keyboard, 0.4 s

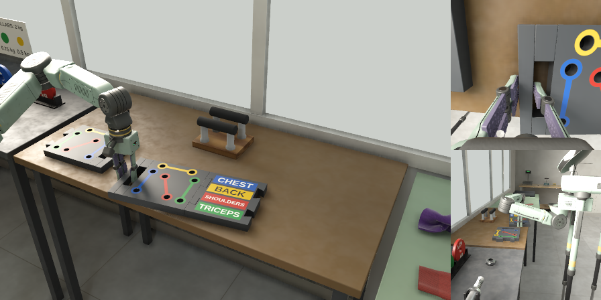R -300 771 1081, 2 100 0, 94 -2 -34, 26. Base. Camera 791, 0 53 85, 100 1 0

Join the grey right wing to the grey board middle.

> r14 w1 z9
